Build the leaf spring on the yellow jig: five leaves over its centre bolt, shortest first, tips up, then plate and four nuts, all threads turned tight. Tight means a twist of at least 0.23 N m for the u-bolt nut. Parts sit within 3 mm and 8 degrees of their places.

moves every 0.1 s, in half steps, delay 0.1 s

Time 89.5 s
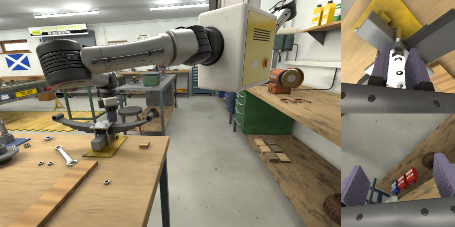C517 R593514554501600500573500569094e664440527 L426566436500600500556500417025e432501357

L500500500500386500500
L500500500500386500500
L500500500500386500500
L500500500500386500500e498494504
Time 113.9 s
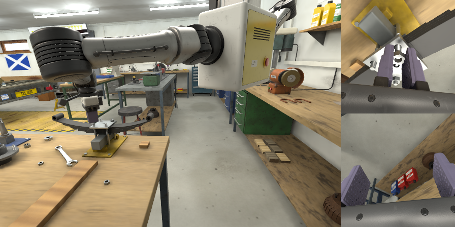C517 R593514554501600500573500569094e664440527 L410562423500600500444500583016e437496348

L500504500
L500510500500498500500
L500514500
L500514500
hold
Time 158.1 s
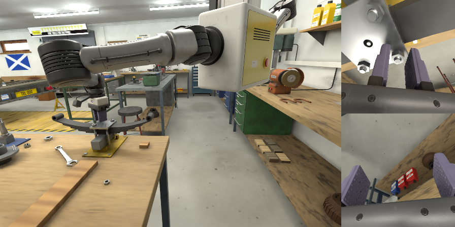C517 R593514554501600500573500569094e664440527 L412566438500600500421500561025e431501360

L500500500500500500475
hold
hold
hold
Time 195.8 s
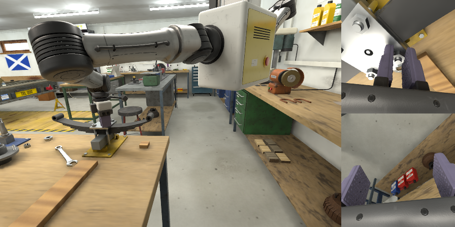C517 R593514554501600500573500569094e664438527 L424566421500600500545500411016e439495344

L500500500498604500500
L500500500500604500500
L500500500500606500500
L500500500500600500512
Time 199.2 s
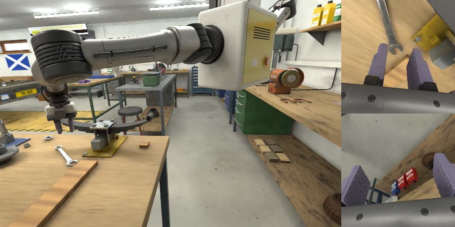C517 R593514554501600500573500569094e664438527 L387567410500600500591500542031e436498349

L482532496500462500500
L482544496500464500500
L484556496500468500500
L490552496500480500500
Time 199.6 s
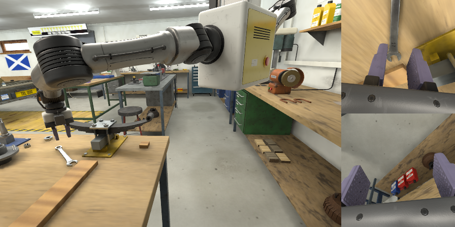C517 R592514554501600500573500569094e664438527 L383574409500600500576500565031e435501352

L496540498
L500522500
L500510500500500500500
hold
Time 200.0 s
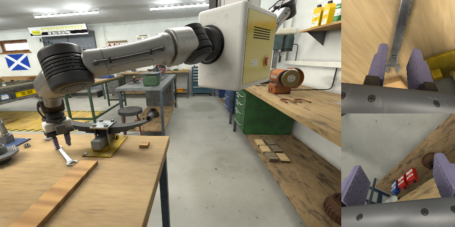C517 R593514554501600500573500569094e664438527 L381583408500600500570500572031e434504355

L500502500
hold
hold
L500512500
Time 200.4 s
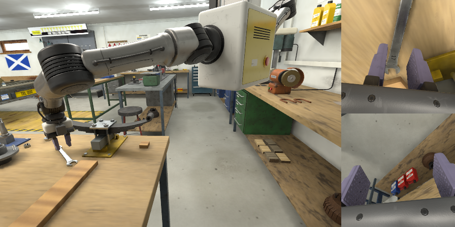C517 R593514554501600500573500569094e664438527 L381583408500600500569500572031e434504355

L500528498
L500546498
L500554500500500502500
L500544502
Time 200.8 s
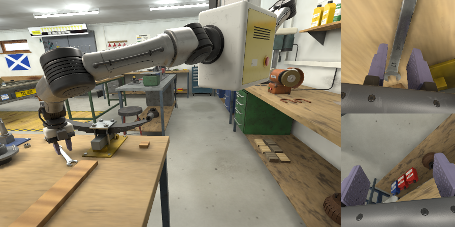C517 R593514554501600500573500569094e664438527 L381590408500600500569500572031e433506356

L500526500
L500510498
hold
hold
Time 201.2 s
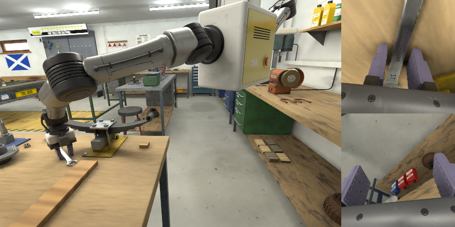C517 R593514554501600500573500569094e664438527 L381595408500600500569500572031e433509358

L500500502500500500469
hold
hold
hold
hold
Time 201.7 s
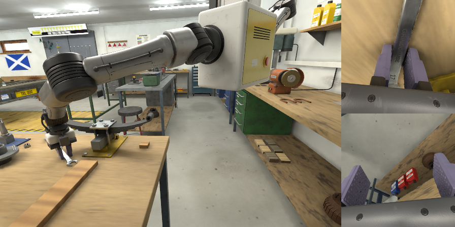C517 R593514554501600500573500569094e664438527 L381595408500600500569500572019e433509358

hold
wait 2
L498484498
L498466494
L496434488
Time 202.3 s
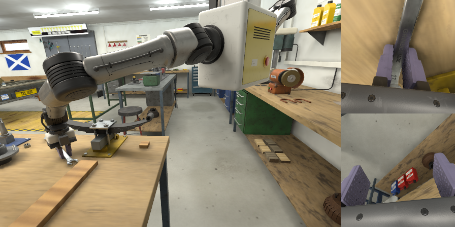C517 R593514554501600500573500569094e664438527 L381593408499600500569500572018e433509358

L498410484
L498394486
L498390492
L500388498
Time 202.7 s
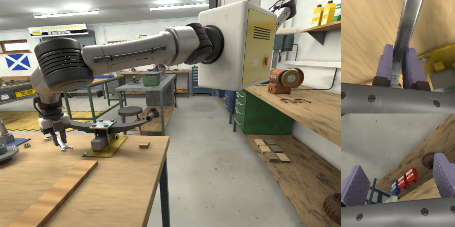C517 R593514554500600500573500569094e664438527 L381575405499600500569501572018e435502352

L500390500
L500402500
L500418502
L506444516500504500500
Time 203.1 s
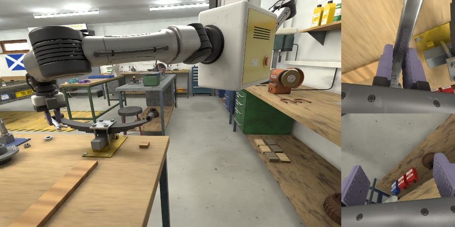C517 R593514554500600500573500569094e664438527 L381554405499600500570500572018e437495347

L513470534500508498500
L524494565500516498500e481502528
L534508587500522500500e475510543
L537516601500524500500
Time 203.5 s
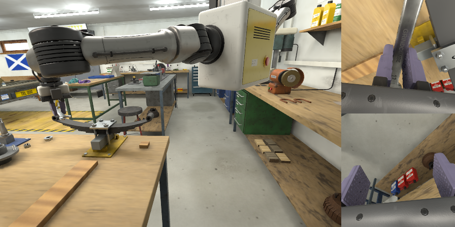C517 R593514554501600500573500569094e664438527 L384549414500600500575500566018e436495349

L539522603500524500500
L539524603500526500500
L539526601500526500500
L539528601500524498500
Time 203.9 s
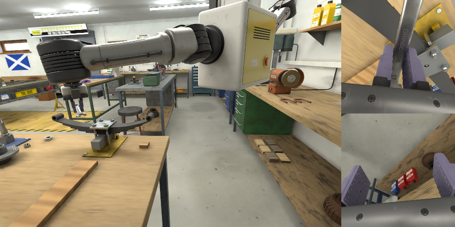C517 R593514554501600500573500569094e664438527 L392553435500600500586500552018e430499361

L539530601500524498500
L538532595500524500500
L532532585500522500500e486520574
L522528559500514500500
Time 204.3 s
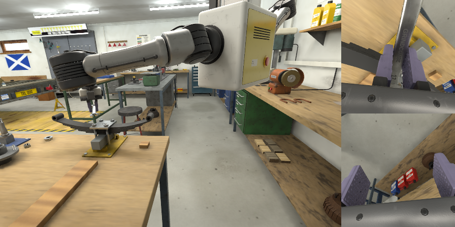C517 R593514554501600500573500569094e664438527 L400559455501600499593500537018e426506376

L511522534500508500500
L506514512
L504506504
hold
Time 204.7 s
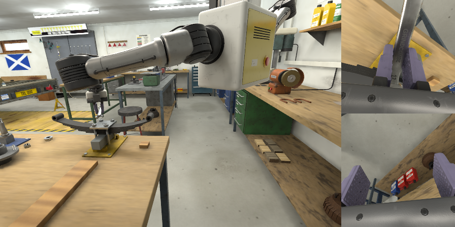C517 R593514554501600500573500569094e664438527 L402564462501600499595500532018e425508384

L498500500
hold
hold
L500506500
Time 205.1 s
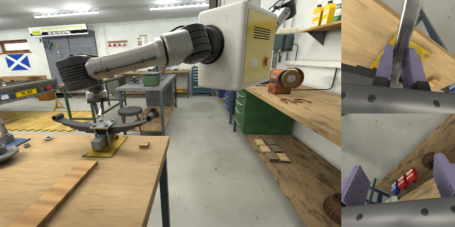C517 R593514554501600500573500569094e664438527 L402564462501600499595500532018e425508384

L500512498502502500500
L502514494
L504508490
L506502488
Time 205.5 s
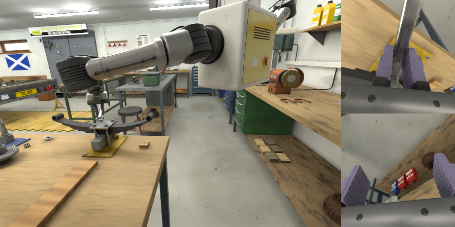C517 R593514554501600500573500569094e664438527 L403566461501600500595499531018e425509384

L508500486
hold
L502500496
hold
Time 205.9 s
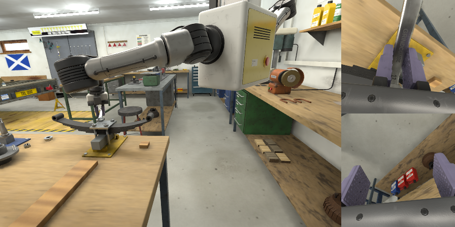C517 R593514554501600500573500569094e664438527 L404566459501600500595499531018e425509381

hold
hold
L502498494
L506498490500502500500
L514500494500512500500
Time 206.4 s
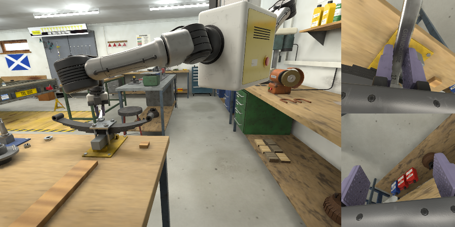C517 R593514554501600500573500569094e664438527 L404566459501600500595499531018e425509381

L518500500500524500500
L522498505500534500500
L528498505500538498500
L528498503500540498500
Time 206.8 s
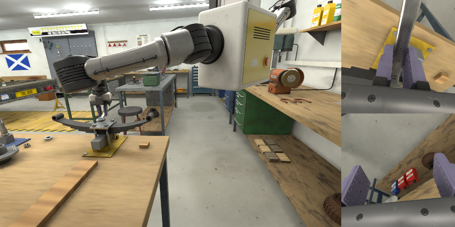C517 R593514554501600500573500569094e664438527 L408566459500600500599500514018e426509380

L528498501498540498500
L530498499498540500500
L530498497500540500500
L530498495500540498500
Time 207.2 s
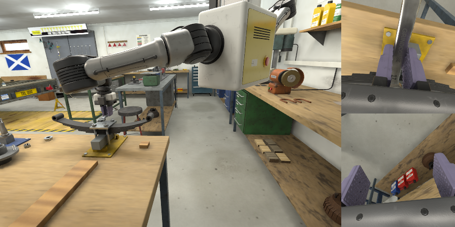C517 R592514554500600500573500569094e664438527 L414566459500600499599500487018e426509379

L528498493500538498500
L524498493498532498500
L518498492498524500500
L512498494498516500500
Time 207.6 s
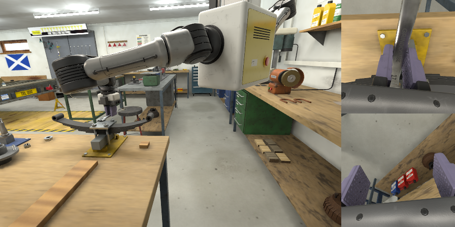C517 R592514554500600500573500569094e664438527 L419566458500600500594500465018e426509378

hold
hold
hold
L500498506498496498500
L496494512498492498500e496494516
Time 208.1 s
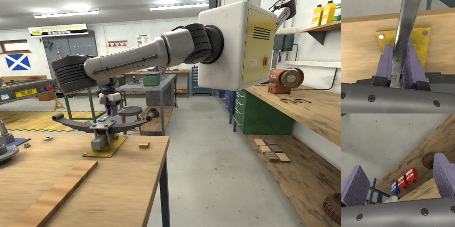C517 R592514554500600500573500569094e664438527 L419566458500600500592500461018e426509377

L496480516500492500500
L498468512500492500500
L504470506500484500500
L508480506500472500500
